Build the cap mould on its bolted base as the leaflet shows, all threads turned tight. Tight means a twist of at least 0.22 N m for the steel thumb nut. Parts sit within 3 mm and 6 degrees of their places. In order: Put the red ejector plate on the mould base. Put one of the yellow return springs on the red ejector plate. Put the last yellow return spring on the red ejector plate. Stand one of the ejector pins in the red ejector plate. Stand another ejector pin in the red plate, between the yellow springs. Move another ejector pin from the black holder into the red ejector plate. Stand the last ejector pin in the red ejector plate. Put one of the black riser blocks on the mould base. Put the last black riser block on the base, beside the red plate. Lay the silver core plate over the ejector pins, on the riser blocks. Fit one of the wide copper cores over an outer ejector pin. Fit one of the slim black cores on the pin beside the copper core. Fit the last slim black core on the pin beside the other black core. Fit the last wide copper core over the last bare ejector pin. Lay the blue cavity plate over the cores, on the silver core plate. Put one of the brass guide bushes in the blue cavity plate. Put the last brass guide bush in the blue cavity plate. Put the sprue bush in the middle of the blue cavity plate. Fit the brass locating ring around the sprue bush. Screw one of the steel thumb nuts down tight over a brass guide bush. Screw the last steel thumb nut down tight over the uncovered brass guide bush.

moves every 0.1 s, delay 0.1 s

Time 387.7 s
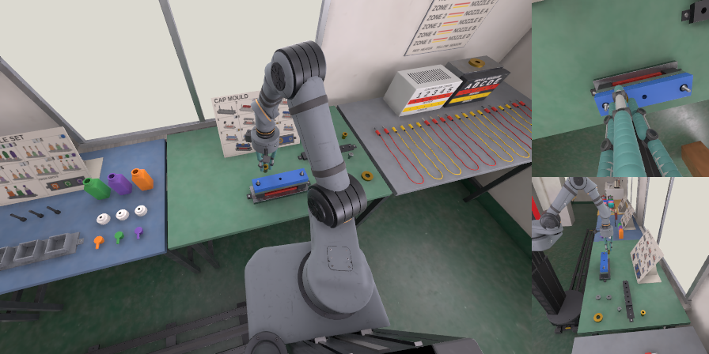C556 R501679383500600501570499571025e520558354 E492557

R483492473499500500500
R490501484
R496507493
R499506498
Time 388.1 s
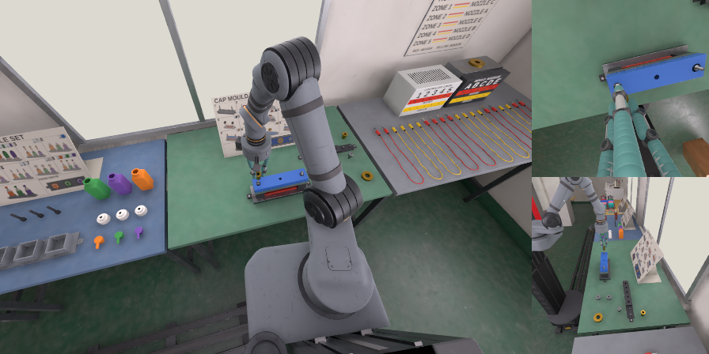C556 R495677373500600501570499571025e515553346 E492557

R499502500
hold
hold
R500500500
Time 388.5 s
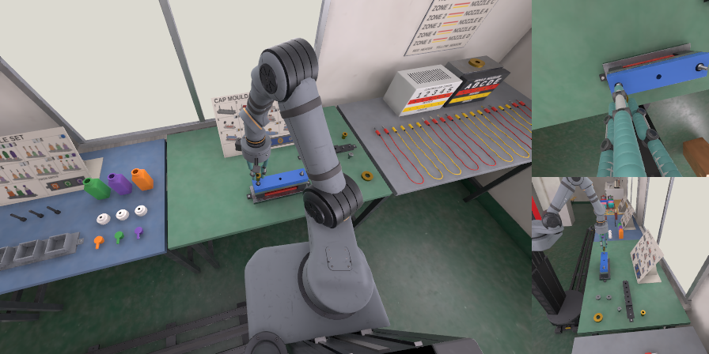C556 R495678372500600500570500571025e514554347 E492557

R500502499
R500504499
R499504499
R499505499501500500500
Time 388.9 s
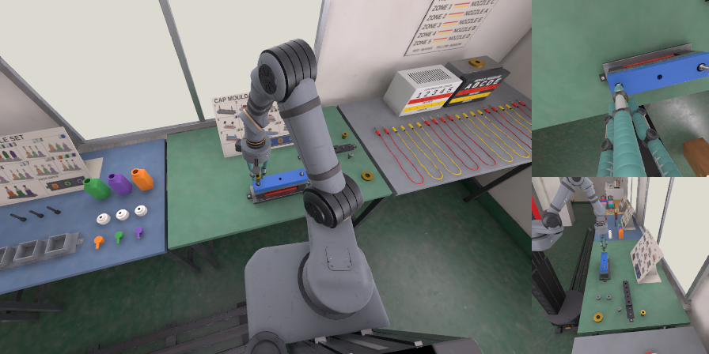C556 R495679372500600500570500571025e514554347 E492557

R500505499
R500505499
R500505500
R500505500
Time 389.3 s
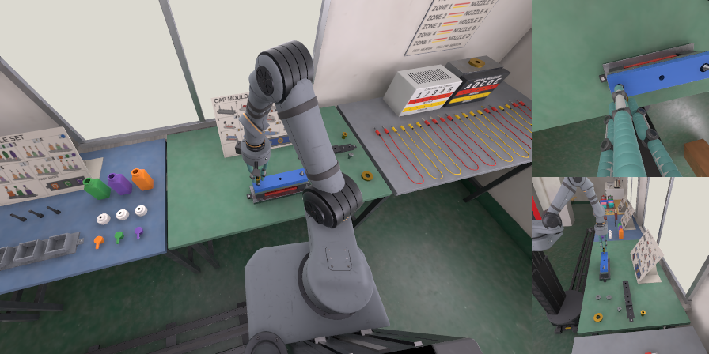C556 R495681372500600501570499572025e513556348 E492557

R500505500
R500505500
R500505501
R500505501
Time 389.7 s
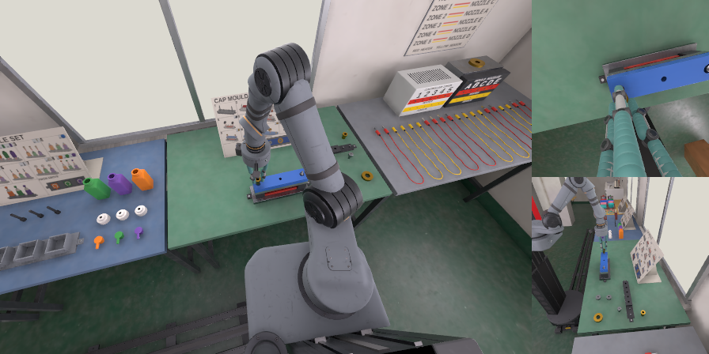C556 R495684372500600501570499571025e512557349 E492557

R500505500
R500505500
R500505499
R499506499
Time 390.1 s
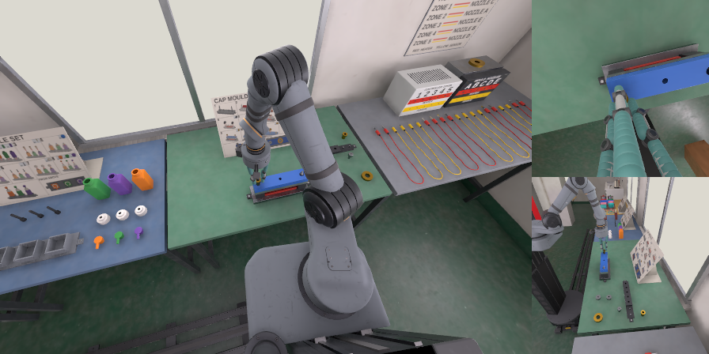C556 R495686372500600502570499571025e511559350 E492557

R500500500
hold
R499500500
hold
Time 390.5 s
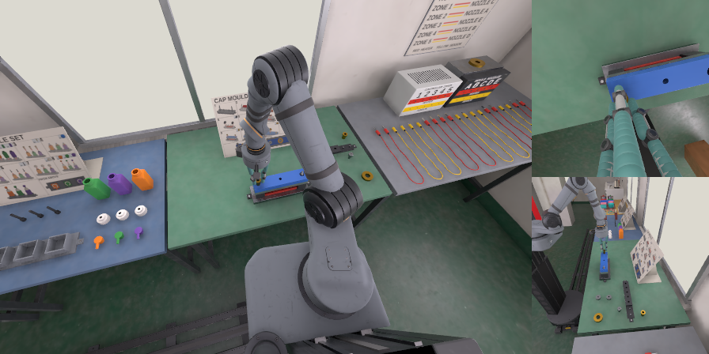C556 R495686372500600501570499571025e511559350 E492557

hold
hold
R499496499
R499492499
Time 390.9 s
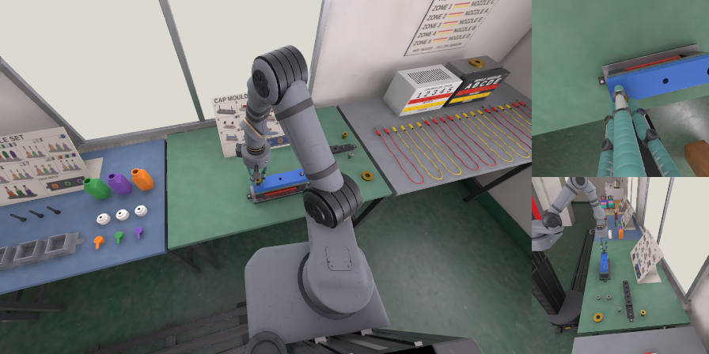C556 R495686372500600501570499571025e511559350 E492557

R499488499
R501487500
R503485503
R505485508
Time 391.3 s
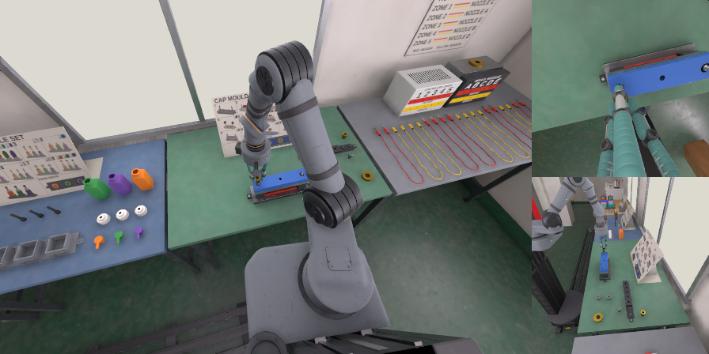C556 R495680372500600501570499572025e513556348 E492557

R511494519
R519506530
R524515538
R525519541500500500500
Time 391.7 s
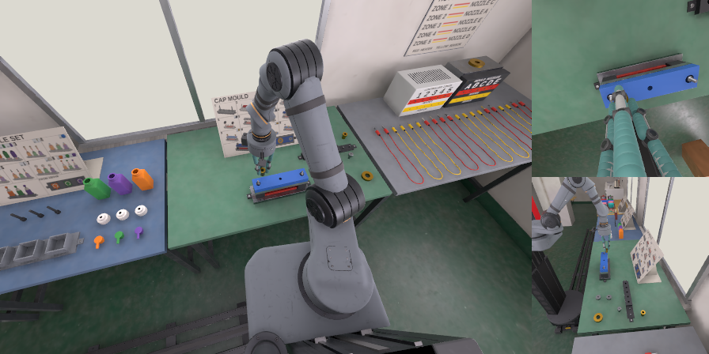C556 R501679382500600501570500572025e518556351 E492557

R525520541
R525519540
R526519541
R526520541501500500500
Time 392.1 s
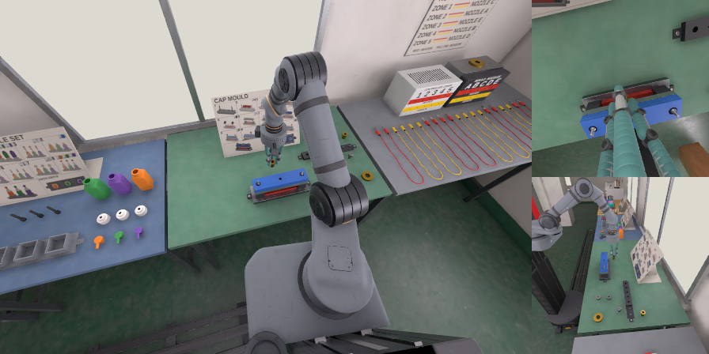C556 R512688400500600500570500572025e524567364 E492557

R525520541
R525520541
R523521538
R521522533
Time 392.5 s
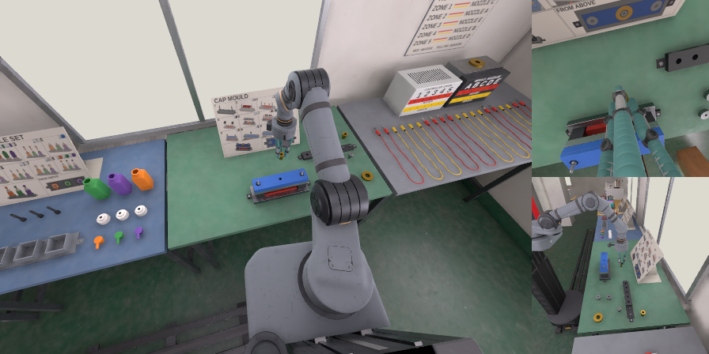C556 R523697418500600499570501571025e531582374 E492557

R514522523
R507520513501500500500
R502516506
R500512502
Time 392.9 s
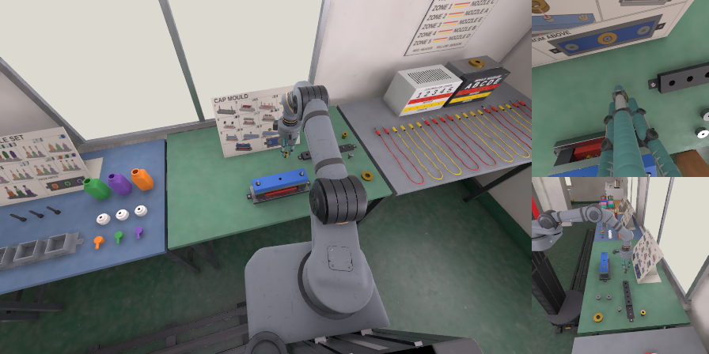C556 R528706426500600499570501571025e535597379 E492557

R499506501
hold
R500500500
hold
hold
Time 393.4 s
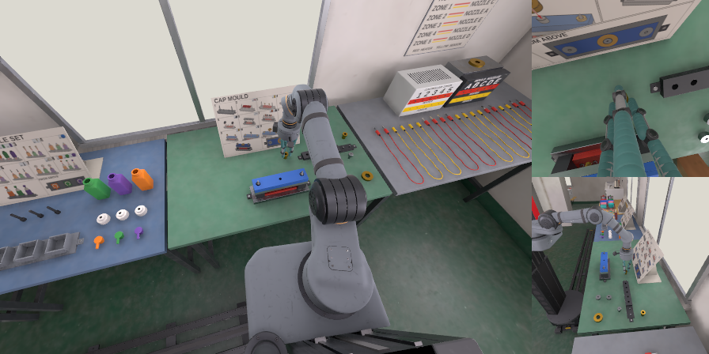C556 R528709427500600500570500571025e535600380 E492557

R500502500
R500504500
R500505500
R500505501
R500504500
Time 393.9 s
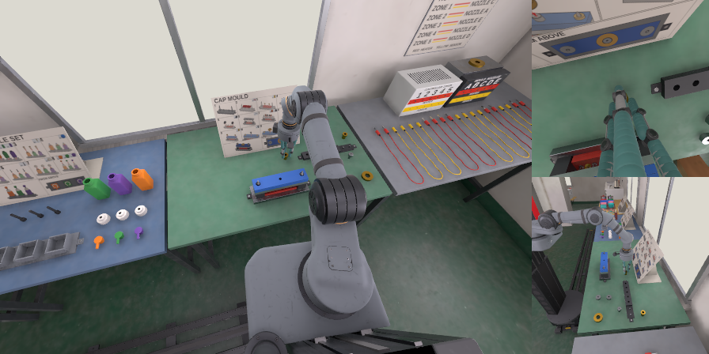C556 R528710427500600500570500571025e535601380 E492557

R500502500
hold
hold
R500502500500500500540
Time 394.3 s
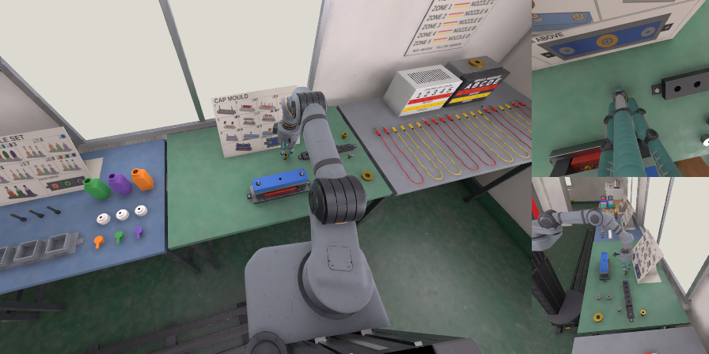C556 R528711427500600500570500571025e535602380 E492557

R500502500500500500540
R500502500500500500540
R500500500501500500540
R500500499500500500540
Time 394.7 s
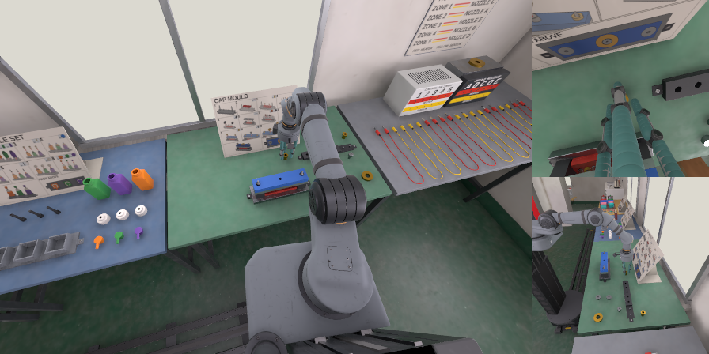C556 R528712427500600500570500571043e535602380 E492557

R500500499500500500540
R500500501500500500540
R500500500500500500537
hold
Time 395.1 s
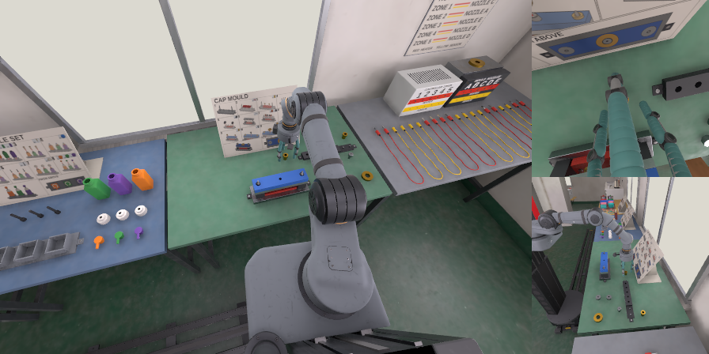C556 R528712427500600500570500571079e535602380 E492557

hold
hold
hold
R500498500
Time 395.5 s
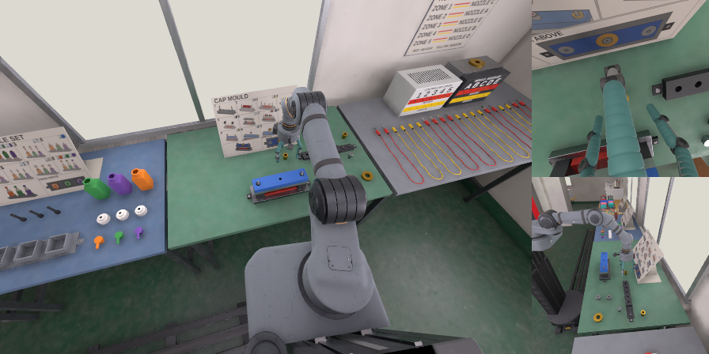C556 R528712427500600500570500571102e535602380 E492557

R500494500
R500488500
R500480499
R498473492
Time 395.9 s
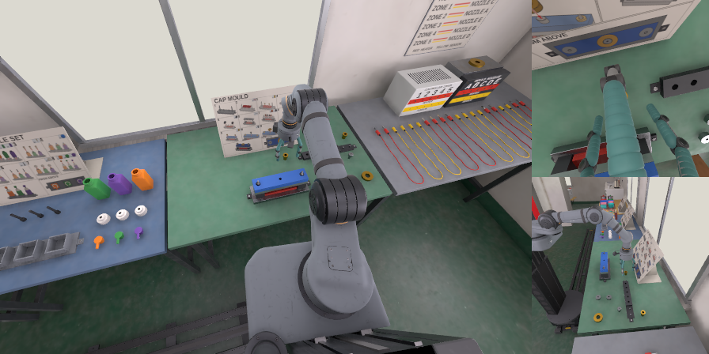C556 R528708427500600501570500571102e535599380 E492557

R496466483
R495467473
R493475462
R492482455
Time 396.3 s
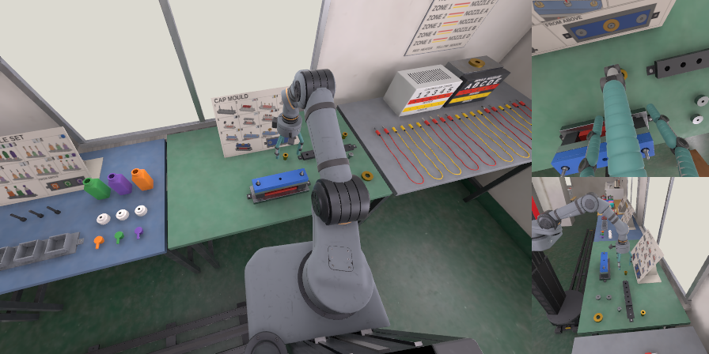C556 R527694418500600501570499571102e535583375 E492557

R491486452
R492488451
R491489451
R491489453
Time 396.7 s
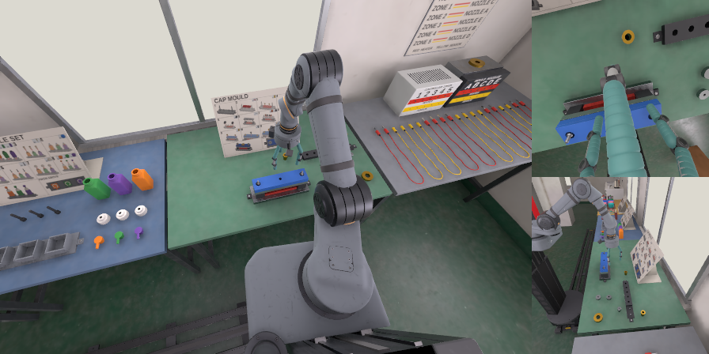C556 R523688397500600502570499571102e533567365 E492557

R492490457
R494493464
R495498472
R496504482
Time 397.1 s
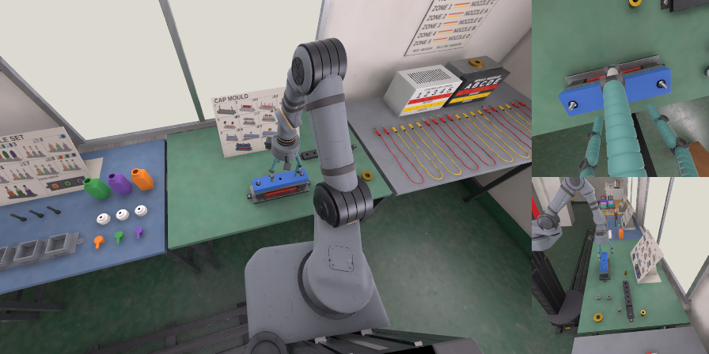C556 R520684380500600501570499571102e530557356 E492557

R498508492
R500507497
R500503499
hold
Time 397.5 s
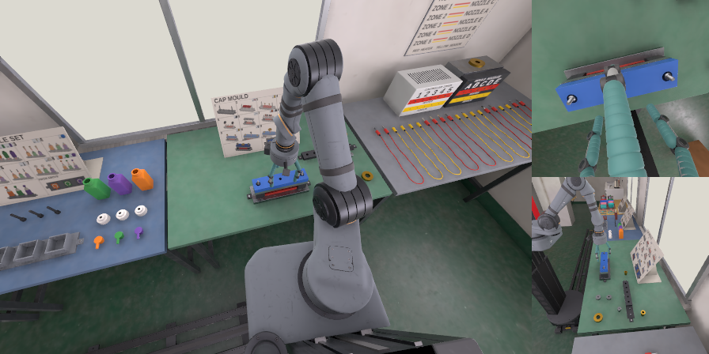C556 R520687376500600501570500571102e528558356 E492557

hold
hold
R500506500
R501513500
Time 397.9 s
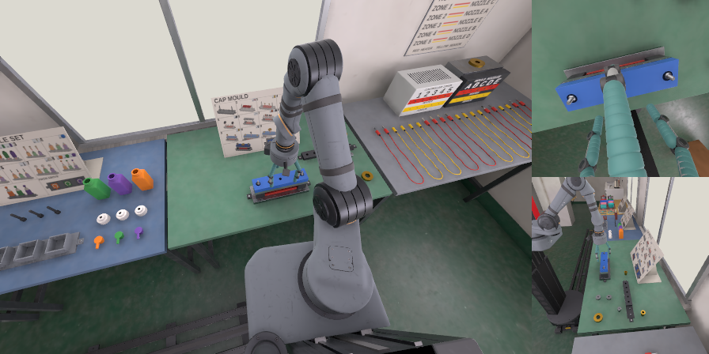C556 R520687376500600500570500571102e528558356 E492557

R500517501
R500518500
R500515500
R500510500500500500500
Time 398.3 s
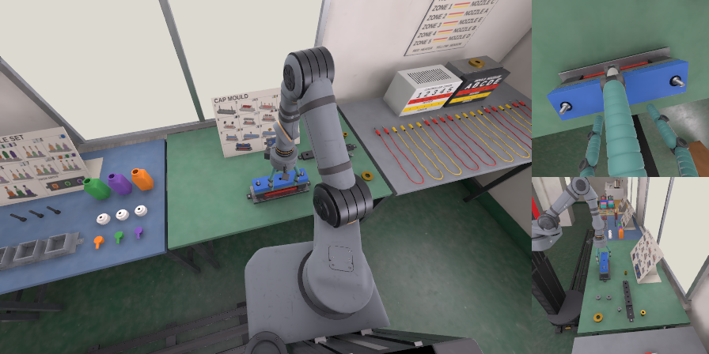C556 R520695376500600500570500571102e526563360 E492557

R500505500
R500501500
hold
hold
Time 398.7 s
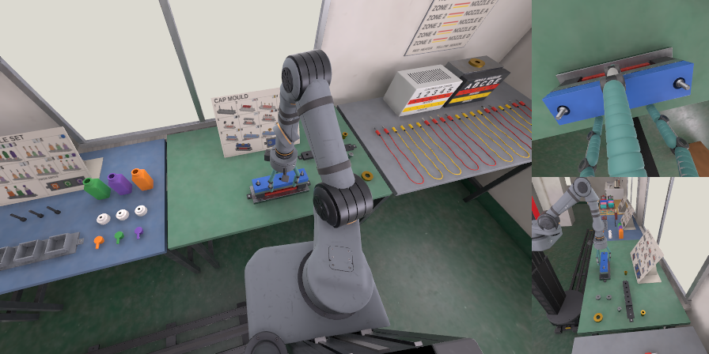C556 R520696376500600500570500571102e526566362 E492557

R500500500500500500468
hold
hold
hold
hold
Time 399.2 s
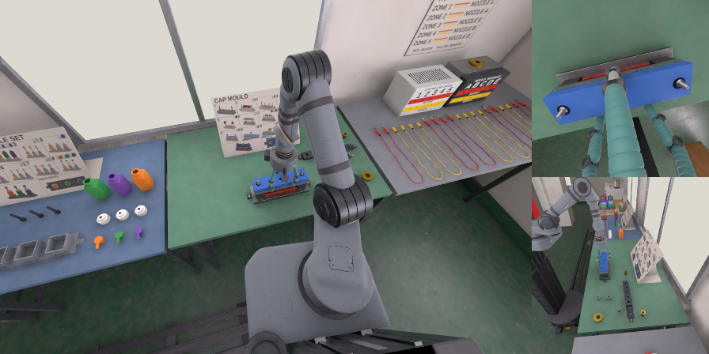C556 R520696376500600500570500571090e526566362 E492557

hold
hold
hold
hold
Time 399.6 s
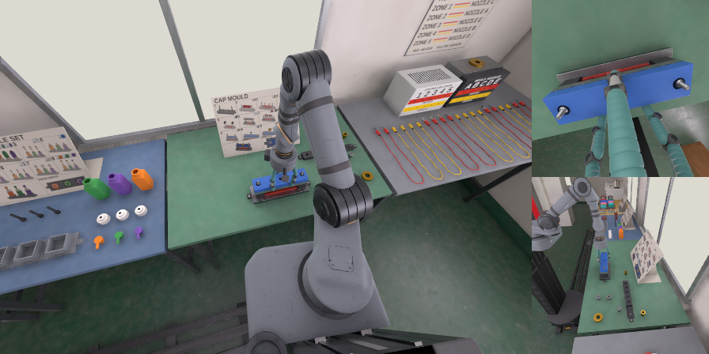C556 R520696376500600500570500572082e526565362 E492557

hold
R500498500
R500497500
R500499500
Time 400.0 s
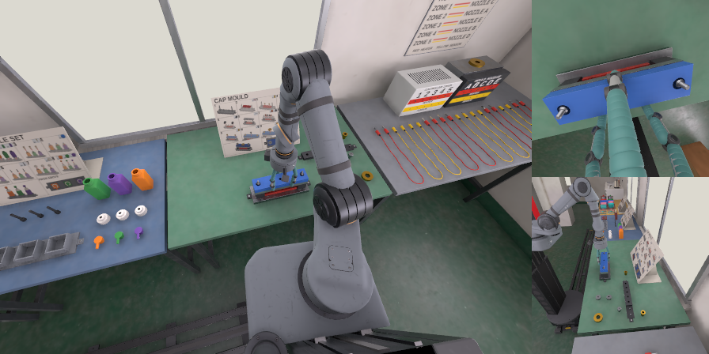C556 R520696376500600500570500571081e526565362 E492557

R500500500
R500500500
hold
hold
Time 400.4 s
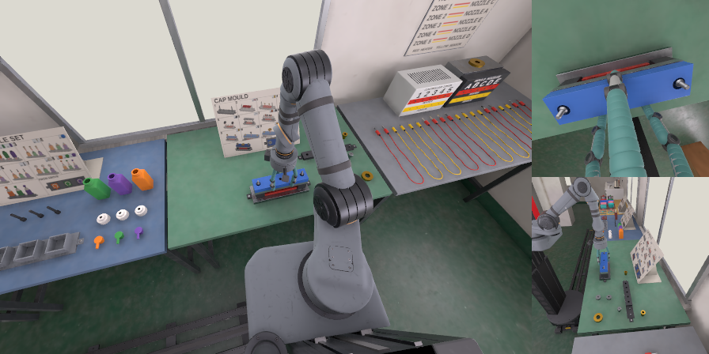C556 R520696376500600500570500571081e526565362 E492557

R500498501
R500497501
R500499501
R500500500
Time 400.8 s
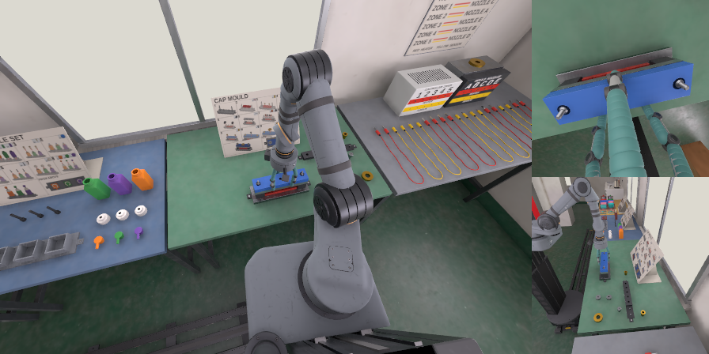C556 R520696376500600499570501571081e526565362 E492557

hold
hold
R500500500
hold
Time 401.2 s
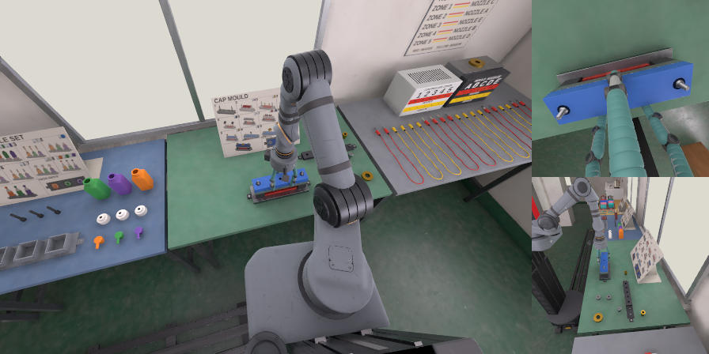C556 R520696376500600500570500571081e526565362 E492557

R500500500500500500500
hold
hold
hold
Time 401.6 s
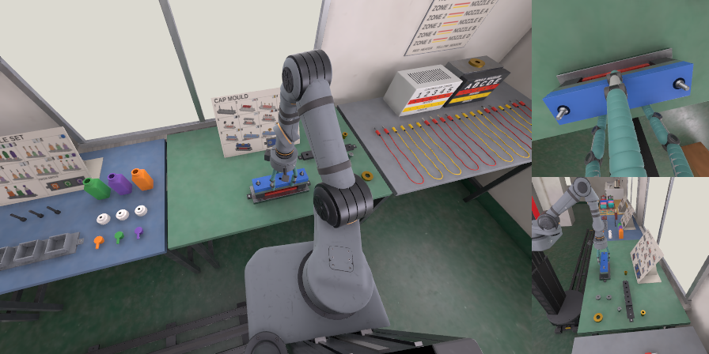C556 R520696376500600500570500571081e526565362 E492557

R500500500500500500515
hold
hold
hold
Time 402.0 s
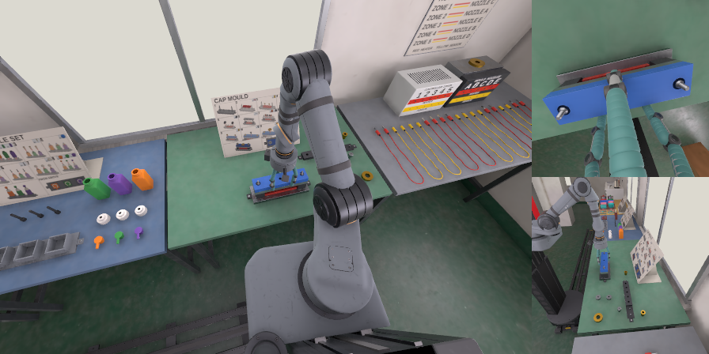C556 R520696376500600501570500572087e526566362 E492557

hold
R500497500
R500493500499501500500
R500485500
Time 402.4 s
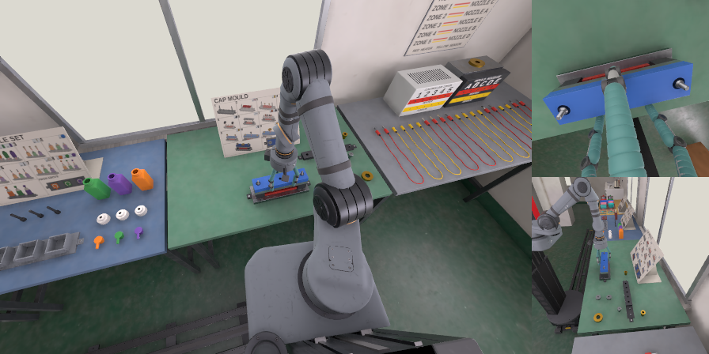C556 R520696376500600501570500571097e526565362 E492557

R501479502
R503480515
R506487531
R508497543
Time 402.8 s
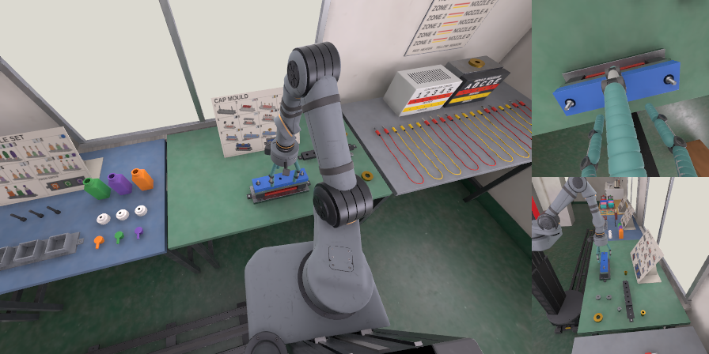C556 R520688379500600500571500571096e529560359 E492557

R508505548
R508507549
R508507549
R509508549
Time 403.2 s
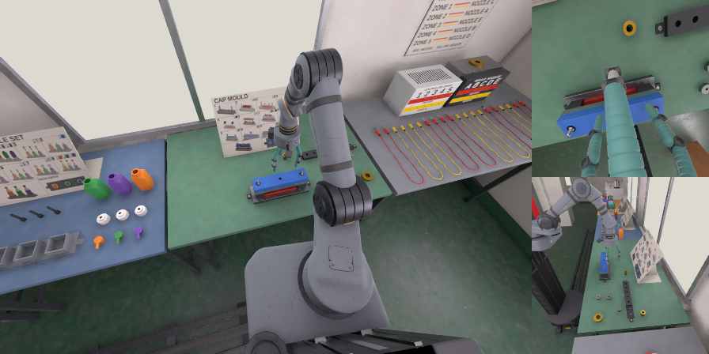C556 R523688399500600499571501571097e533567366 E492557

R509509549
R508514545
R506520538
R504523525
